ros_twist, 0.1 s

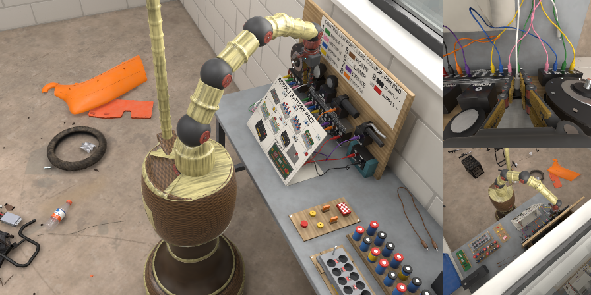R 714 293 179, 10 0 -100, -1 100 0, 12. Base. Camera -314 -1125 1483, 26 64 -72, 93 -37 1

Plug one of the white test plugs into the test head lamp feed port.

twist: {linear: {x: 0.000, y: 0.000, z: 0.000}, angular: {x: -0.04, y: 0.00, z: 0.02}}
gripper: {position: 0.023}
cmd_vel: {linear: {x: 0.000, y: 0.000}, angular: {z: 0.00}}
